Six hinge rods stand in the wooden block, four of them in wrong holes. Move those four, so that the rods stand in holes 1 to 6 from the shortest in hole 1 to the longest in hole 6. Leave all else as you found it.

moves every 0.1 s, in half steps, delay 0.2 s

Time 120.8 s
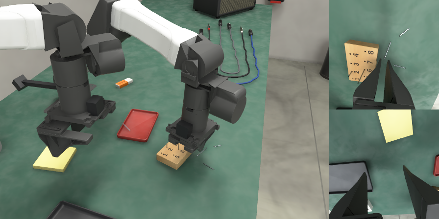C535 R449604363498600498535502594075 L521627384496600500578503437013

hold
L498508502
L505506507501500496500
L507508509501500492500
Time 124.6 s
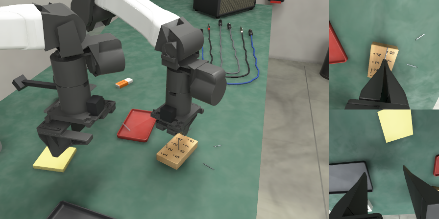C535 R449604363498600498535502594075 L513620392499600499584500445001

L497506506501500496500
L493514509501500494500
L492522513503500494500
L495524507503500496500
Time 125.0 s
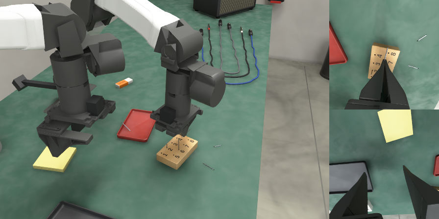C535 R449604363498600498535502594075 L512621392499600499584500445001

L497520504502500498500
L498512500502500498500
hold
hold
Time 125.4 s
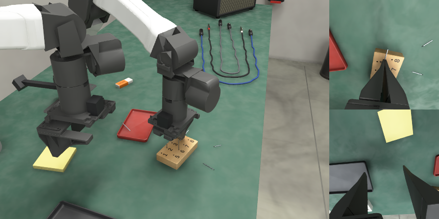C535 R449604363498600498535502594075 L512625394501600501584500445001

L498508500500500500512
hold
hold
hold
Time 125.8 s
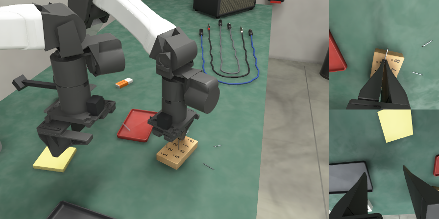C535 R449604363498600498535502594075 L512625394502600501584499445013

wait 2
L501492496498496500500
L501478494496490497500
L499472492498486500500
L501472494498482500500
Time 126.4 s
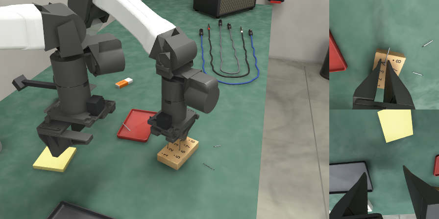C535 R449604363498600498535502594075 L511625394501600501584499446013

L502480498498478500500
L504490501500476500500
L502498502502476500500
L503500505502474500500
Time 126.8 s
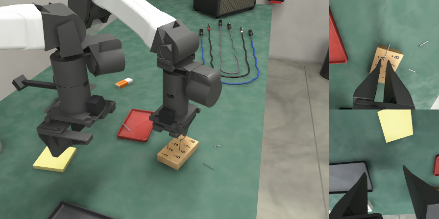C535 R449604363498600498535502594075 L512620393502600500590498456013

L505500507502468500500
L507500507502460498500
L505500505502454498500
L505500505502452500500
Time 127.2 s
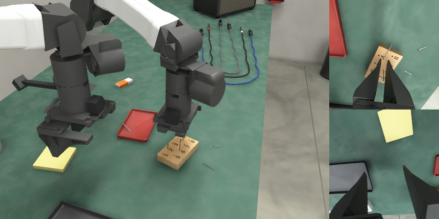C535 R449604363498600498535502594075 L512620394502600501596499472013

L505500505502452500500
L505500507502454500500
L503500505502454500500
L505500505504452501500
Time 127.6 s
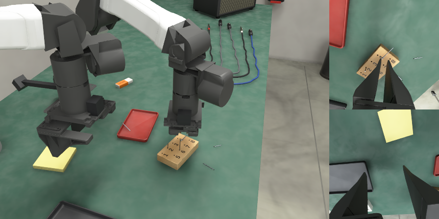C535 R449604363498600498535502594075 L513620395501600503600499500013

L505500505504452499500
L505500507502452498500
L503500505502452500500
L505500505502452500500
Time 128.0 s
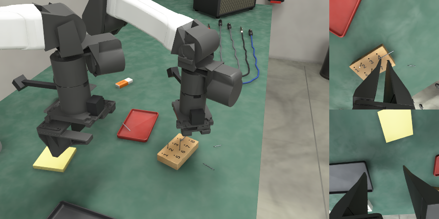C535 R449604363498600498535502594075 L513620395501600504596498527013

L505502505502452500500
L505500507502452500500
L505500507502452500500
L505500505502452500500
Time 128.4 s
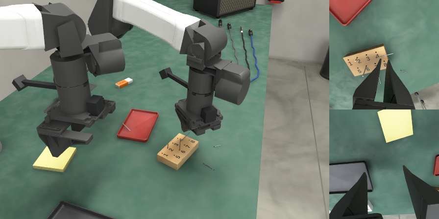C535 R449604363498600498535502594075 L514619396499600505585498553013

L503500507502454500500
L503500507502454500500
L505498505500452498500
L505496505499452496500
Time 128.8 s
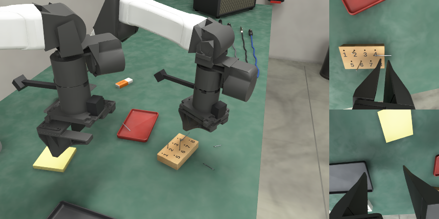C535 R449604363498600498535502594075 L515619397498600506567497575013

L503502505498454502500
L501506504495458507500
L502502502489460508500
L504500503487460508500
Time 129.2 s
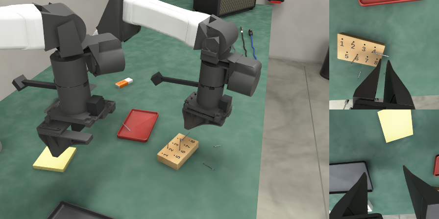C535 R449604363498600498535502594075 L515619398497600504544497590013

L501504504488460510500
L497508506490460515500
L499504504488462512500
L504502503486462512500
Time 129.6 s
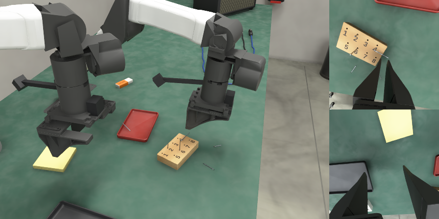C535 R449604363498600498535502594075 L516619398491599495518506598013

L504504503488462514500
L502506502489460517500
L499510504491460519500
L499512504491460521500
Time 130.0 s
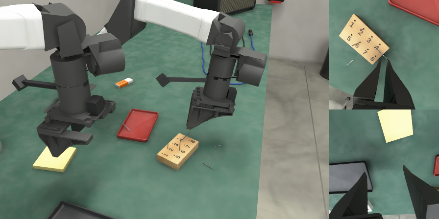C535 R449604363498600498535502594075 L516620399486598486498514599013

L499508504489462521500
L502502502489462519500
L497506504491462521500
L495512503494460525500
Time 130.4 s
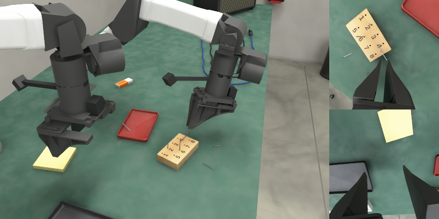C535 R449604363498600498535502594075 L516620399480595476474518595013

L495512503496460528500
L500506502496460528500
L499506504498460528500
L499506504498460528500
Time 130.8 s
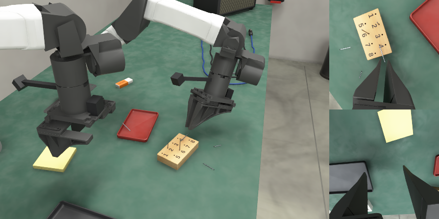C535 R449604363498600498535502594075 L516622400473591467450516585013

L501504504496460524500
L502500502493460519500
L502500502494460515500
L502496502492462513500
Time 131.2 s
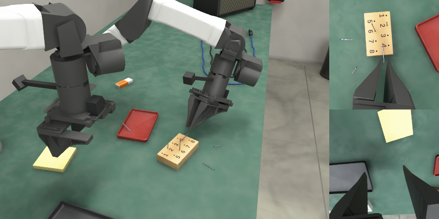C535 R449604363498600498535502594075 L516622400469586459430508570013

L504494501495472509500
hold
hold
hold
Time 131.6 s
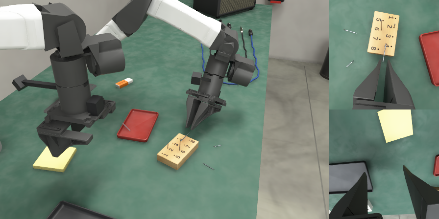C535 R449604363498600498535502594075 L516623401471582450417504555013

L493500491493502505500
L489506482488504512500
L490512486485504516500
L493518493488502514500
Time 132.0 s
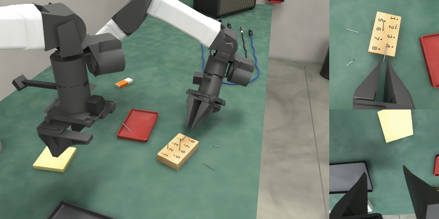C535 R449604363498600498535502594075 L516623400470580449417504555013

L495518493490504513500
L497514495492502511500
hold
L498504498
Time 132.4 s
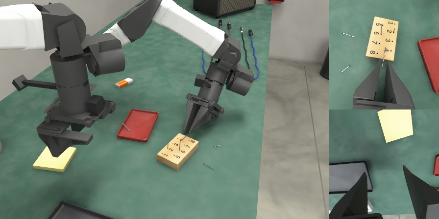C535 R449604363498600498535502594075 L514625399462574444417500556013

hold
hold
L502502502498500502487
hold
hold
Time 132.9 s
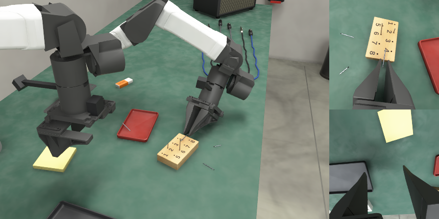C535 R449604363498600498535502594075 L514626398461573443417500556013

hold
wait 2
L500488498502500498500
L501474496507500495500
L502458498510500489500
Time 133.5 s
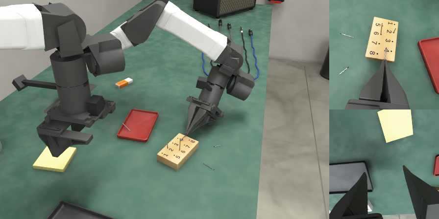C535 R449604363498600498535502594075 L514626398460572443418500557001

L503450496510500485500
L503454494509506483500
L503468494507510481500
L503480494505514479500
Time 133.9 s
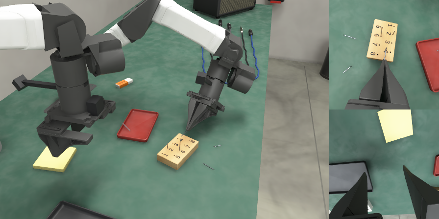C535 R449604363498600498535502594075 L515619398465578448418502557001

L505482495504516476500
L505476491504518472500
L506472489505522468500
L502470486505526464500
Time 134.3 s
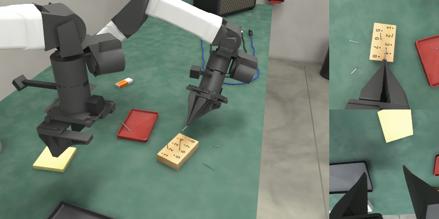C535 R449604363498600498535502594075 L515617397470583452423509563001

L500472486506528462500
L498474484506528462500
L496474483508528463500
L495476481507526465500
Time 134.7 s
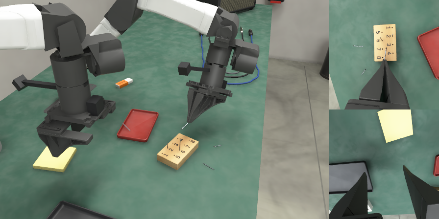C535 R449604363498600498535502594075 L515612394481589459437521574001

L495478479507526465500
L495480479505526464500
L493480479506528462500
L491482476508528463500
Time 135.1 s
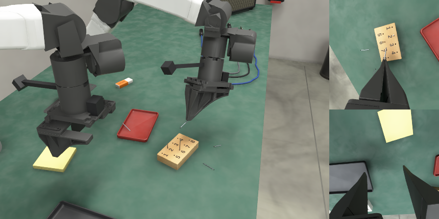C535 R449604363498600498535502594075 L515609391494593464454529584001

L491486476508528463500
L491490476506526462500
L491492478506526462500
L489496478506526462500
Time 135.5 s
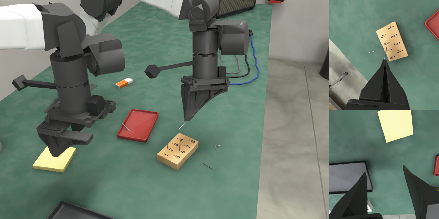C535 R449604363498600498535502594075 L513606387511594468478533592001

L489498478507526465500
L489502480507526465500
L489504482508528463500
L488506486506528462500
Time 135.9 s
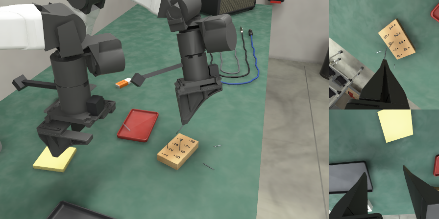C535 R449604363498600498535502594075 L512606383524592469497533595001

L490506486506528462500
L490508488506526462500
L489510490505526464500
L489512492507526465500
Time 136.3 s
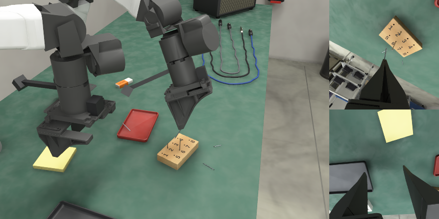C535 R449604363498600498535502594075 L510607381538586467520527594001

L489512492507526465500
L489512494506526462500
L488512496506526462500
L488512496506526462500
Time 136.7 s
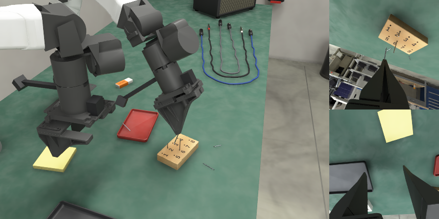C535 R449604363498600498535502594075 L508610379550578464539517591001

L488512496507526465500
L490508498504518476500
hold
L500500500501502494500
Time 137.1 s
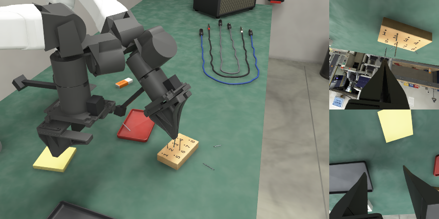C535 R449604363498600498535502594075 L506612378560568458554504584001

hold
hold
L503512496502500500500
L507522491504502503500
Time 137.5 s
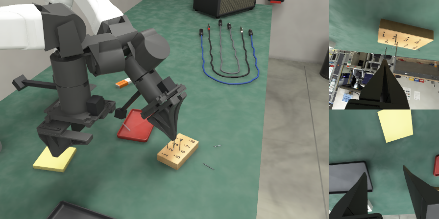C535 R449604363498600498535502594075 L506612378561566457556502583001

L505530495506502503500
L500526498506500503500
L500512500
L500504500502500500500
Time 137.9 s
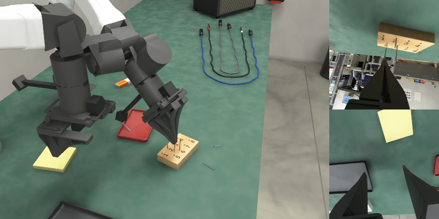C535 R449604363498600498535502594075 L506616378560568458557501582001

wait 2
L503502496500500498500
L503504496498500498500
L502508498
L498514502
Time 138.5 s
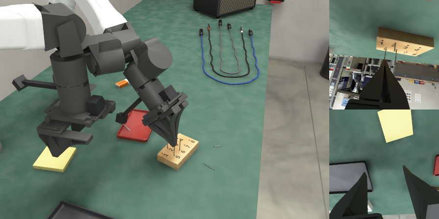C535 R449604363498600498535502594075 L507617378560568459556500583001

hold
L493512503
hold
hold
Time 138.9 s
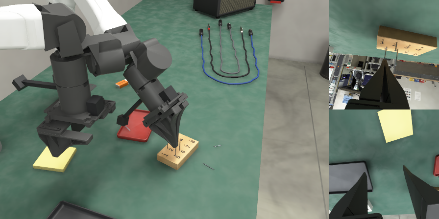C535 R449604363498600498535502594075 L507617377561567458556501583001

L493512507505500505500
L491510507
L491510509
L491510509507500505500
L491510509507500507500
L490510511
L491508507505502505500
hold
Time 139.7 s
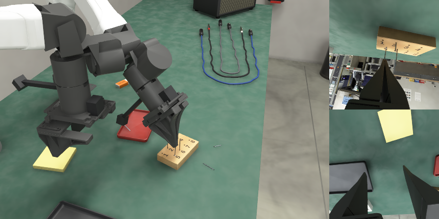C535 R449604363498600498535502594075 L507617378560568459556500583001

hold
hold
hold
L497504504498498500500
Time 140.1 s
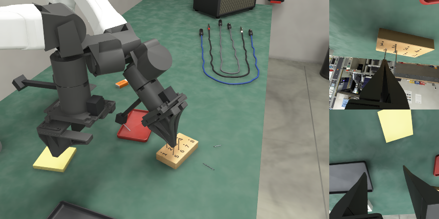C535 R449604363498600498535502594075 L506618378559569459557500582001

L497504506494498499500
L495510503492498497500
L495510505
L497508504496500497500
